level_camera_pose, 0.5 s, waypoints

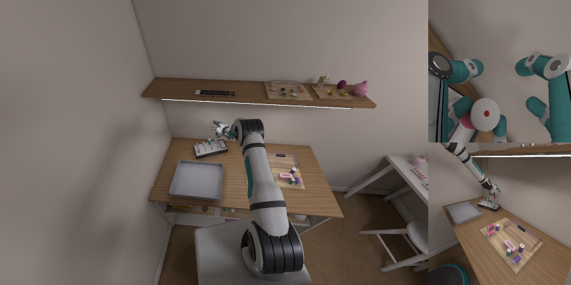R 38 806 905, -30 54 78, 95 24 20, 68, tips 0 -42 146, 40 -13 146, 24 34 146, -24 34 147, -40 -13 146. Base. Camera 1822, 0 73 68, 100 0 0
R509702476470554578595524520068t500500500i500500500m500500500r500500500l500500500 B500500500

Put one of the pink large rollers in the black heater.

R502707479465555576594524525067t500501500m499500500r500496499l502502500
